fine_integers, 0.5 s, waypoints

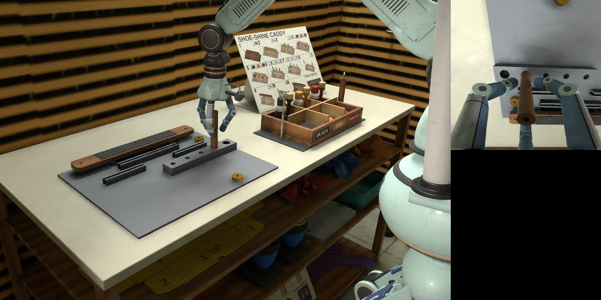R 496 208 91, 1 1 -100, 46 89 1, 32, tips 0 -24 147, 21 12 147, -21 12 146. Base. Camera -284 945 527, 64 -64 -43, -70 -71 2
49647,20764,9121,7416,30490,168,3176,0,-2391,14654,2072,1212,14654,-2068,1161,14628,0,0,0

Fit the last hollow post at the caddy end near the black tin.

49638,20768,9136,7416,30491,168,1410,0,-1371,14655,1242,744,14662,-1399,819,14635,2,-4,0
